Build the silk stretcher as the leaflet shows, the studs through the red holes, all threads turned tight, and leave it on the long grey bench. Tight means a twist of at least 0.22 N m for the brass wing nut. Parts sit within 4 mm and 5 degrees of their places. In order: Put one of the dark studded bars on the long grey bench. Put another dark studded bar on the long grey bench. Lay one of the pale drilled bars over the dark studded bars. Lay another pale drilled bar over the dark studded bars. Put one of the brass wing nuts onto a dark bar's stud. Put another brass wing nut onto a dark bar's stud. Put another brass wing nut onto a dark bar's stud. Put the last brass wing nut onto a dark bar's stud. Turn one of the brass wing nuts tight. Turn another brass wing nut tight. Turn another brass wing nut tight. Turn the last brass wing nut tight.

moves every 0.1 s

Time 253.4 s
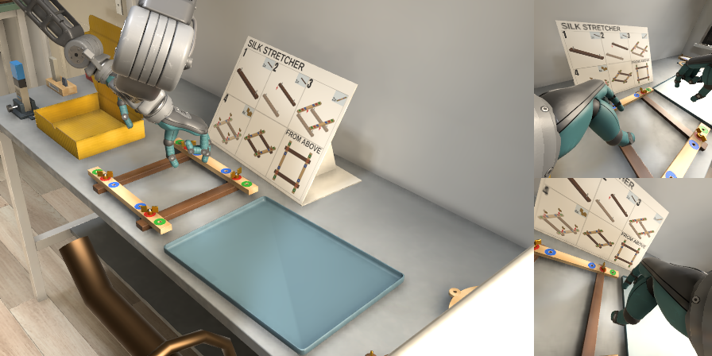C531 R457667554500600500594500535033t515514624i515580625m507544574r490541566e459576469 L425666601521579442406500465032t515485625i515421626m507456574r490460566e334564644

done
